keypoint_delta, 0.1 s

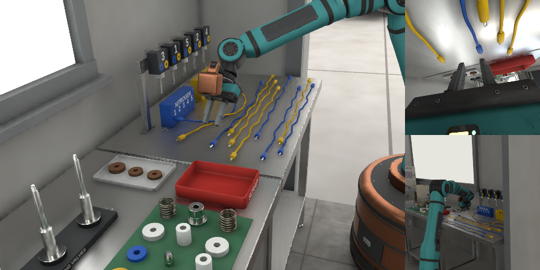R 2 484 1091, -33 76 -56, 87 0 -50, 31. Camera 1349, -2 44 90, 100 6 0

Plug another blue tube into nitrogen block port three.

R497504495521501482528500496
